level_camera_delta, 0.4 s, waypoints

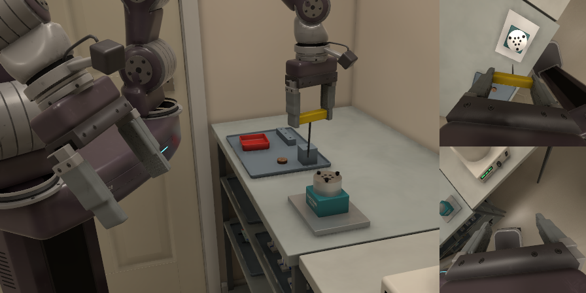R -109 223 433, 48 87 -10, -34 8 -94, 94. L 171 301 864, -1 100 0, -89 -1 -45, 75. Base. Camera 503, -3 38 92, 100 7 0

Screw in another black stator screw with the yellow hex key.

R499500500 L531500467500494500490 B500500500
